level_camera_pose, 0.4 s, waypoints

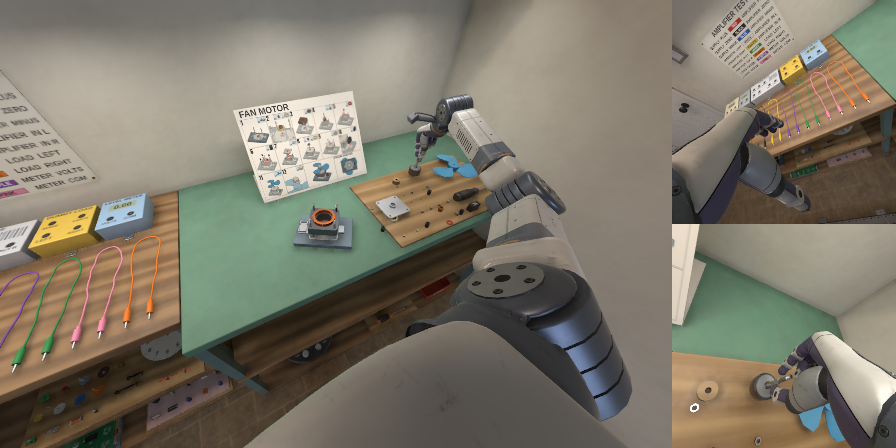R 303 429 749, -1 100 0, -1 0 100, 8, tips 15 30 125, 16 63 126, 6 44 75, -10 41 66, -21 39 59. L -518 226 -49, 0 100 0, 59 0 -81, 96, tips 15 12 123, 21 -106 124, 4 -106 125, -13 -107 122, -28 -104 102. Base. Camera 530, 0 73 69, 100 0 0
R576607437499600500499500600008t500500500i500500500m500500500r500500500l500500500 L370557238500600500559500419096t500500500i500500500m500500500r500500500l500500500 B500500500

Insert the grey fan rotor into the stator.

R576611437500600500498500600008l499500499 L371557238
